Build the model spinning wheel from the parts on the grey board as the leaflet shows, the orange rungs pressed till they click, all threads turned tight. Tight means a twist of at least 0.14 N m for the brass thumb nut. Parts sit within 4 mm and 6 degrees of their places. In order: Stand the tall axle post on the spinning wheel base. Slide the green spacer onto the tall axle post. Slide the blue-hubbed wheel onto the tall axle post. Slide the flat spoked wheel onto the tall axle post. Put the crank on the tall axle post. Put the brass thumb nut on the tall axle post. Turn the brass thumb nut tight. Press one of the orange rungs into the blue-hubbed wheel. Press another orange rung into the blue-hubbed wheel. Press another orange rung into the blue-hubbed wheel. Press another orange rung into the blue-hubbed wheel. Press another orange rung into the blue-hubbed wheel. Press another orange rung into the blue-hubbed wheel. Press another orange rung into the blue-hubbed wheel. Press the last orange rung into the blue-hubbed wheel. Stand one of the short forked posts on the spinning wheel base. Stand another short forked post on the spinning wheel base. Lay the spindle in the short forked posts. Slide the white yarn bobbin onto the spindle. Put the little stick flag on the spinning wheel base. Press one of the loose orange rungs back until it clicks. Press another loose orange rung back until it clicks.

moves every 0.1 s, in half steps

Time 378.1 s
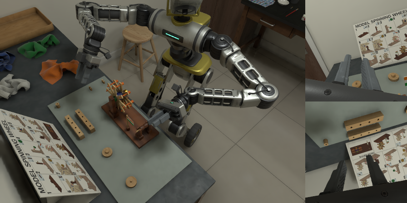C551 R425683427462577448569486429040e419654521 L503677368425499434442550565021e616671398

done
